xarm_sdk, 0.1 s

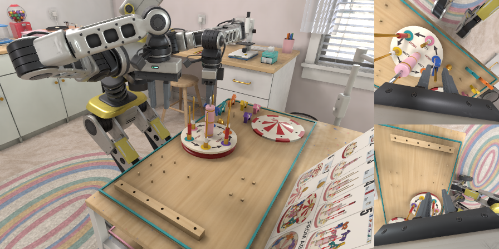R 385 -270 240, 0 0 -100, -93 -38 0, 26. L 383 10 153, 0 1 -100, -38 93 0, 27. Base. Camera 793 -739 527, -49 72 -50, 83 56 0
right.set_servo_cartesian([385.0, -269.7, 240.2, 179.8, -0.2, -67.7])
right.set_gripper_position(203)
left.set_servo_cartesian([383.3, 9.9, 152.8, 179.7, 0.3, -157.8])
left.set_gripper_position(212)
base.move(0.0, 0.0, 0.0)

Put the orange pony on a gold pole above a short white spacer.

right.set_servo_cartesian([385.0, -269.6, 240.3, 179.8, -0.2, -67.7])
left.set_servo_cartesian([382.5, 13.5, 201.8, 179.7, 0.3, -157.3])
